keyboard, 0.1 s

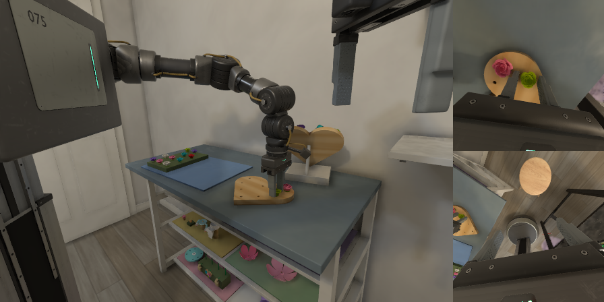R 153 9 226, 0 100 0, 4 0 -100, 110. L 147 307 632, 0 100 0, -67 0 -74, 38. Camera 345, -1 26 97, 100 5 0

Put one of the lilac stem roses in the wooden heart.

L> a2 r8 w2
